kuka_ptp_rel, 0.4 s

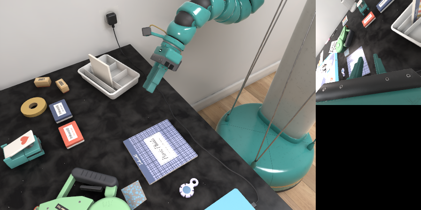R joints -8 1 4 29 12 -24 34, 677 -86 849, 74 20 -65, -17 -87 -46, 30. Torso joints 735. Camera 914 376 1333, -33 -59 -74, -85 53 -3

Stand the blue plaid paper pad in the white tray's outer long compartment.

PTP_REL {A1 -18.14, A2 1.94, A3 11.02, A4 -3.18, A5 4.86, A6 1.12, A7 -22.16}
